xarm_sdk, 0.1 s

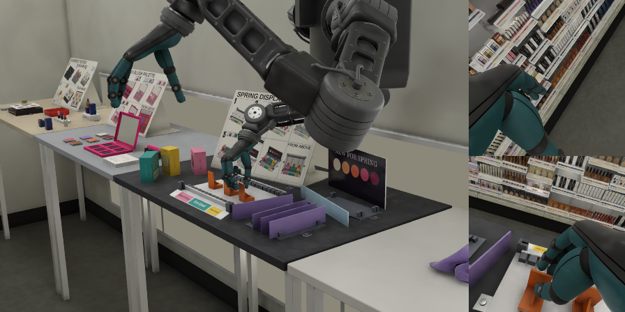R 242 -311 65, -10 34 -94, 91 41 5, 17, tips 15 31 124, 24 63 126, 6 63 125, -10 40 66. L 460 301 433, 0 0 -100, -100 0 0, 96, tips 15 12 123, 21 -106 124, 4 -106 125, -12 -107 122. Base. Camera 398 1477 617, -8 -97 -25, -100 9 -4
right.set_servo_cartesian([242.3, -311.2, 65.1, 176.7, -20.5, 115.7])
right.set_gripper_position(150)
right.move_thumb(15.3, 30.8, 124.4)
right.move_index(23.7, 63.0, 125.6)
right.move_middle(6.3, 62.6, 125.1)
right.move_ring(-9.9, 40.1, 65.6)
left.set_servo_cartesian([460.3, 301.2, 432.8, -180.0, 0.0, -90.0])
left.set_gripper_position(850)
left.move_thumb(15.1, 12.0, 123.1)
left.move_index(21.1, -105.7, 124.2)
left.move_middle(4.0, -106.2, 125.3)
left.move_ring(-12.5, -106.9, 121.5)
base.move(0.0, 0.0, 0.0)

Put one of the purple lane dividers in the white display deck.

right.set_servo_cartesian([241.3, -308.6, 75.0, 177.1, -20.2, 117.5])
right.set_gripper_position(169)
right.move_thumb(15.3, 28.9, 124.4)
right.move_index(23.7, 63.1, 125.7)
right.move_middle(6.3, 64.6, 125.1)
right.move_ring(-9.9, 40.0, 65.9)
left.set_servo_cartesian([460.4, 301.2, 432.7, -180.0, 0.0, -90.0])
